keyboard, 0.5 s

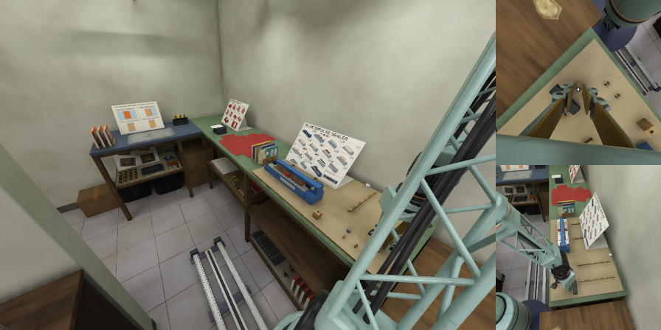R 514 594 387, 0 100 0, -95 0 31, 23. Base. Camera 648, 0 53 85, 100 0 0

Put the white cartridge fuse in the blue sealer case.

> x23
